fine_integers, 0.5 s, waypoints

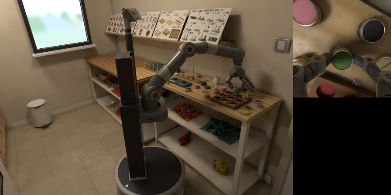R 753 167 36, 10 9 -99, 81 -59 3, 37, tips 0 -31 175, 30 117 163, 0 29 177, -30 117 163. Base. Camera 3 -1243 675, 2 91 -42, 100 -5 -8
75299,16717,3646,-27652,-14014,-2043,3659,0,-3114,17505,3034,11714,16304,0,2875,17741,-3034,11714,16303,0,0,0

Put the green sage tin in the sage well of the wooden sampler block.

72671,15119,6441,-28361,-12934,-1733,2175,0,-1123,16908,3034,10178,17335,0,-215,16548,-3034,10179,17334,2,0,3
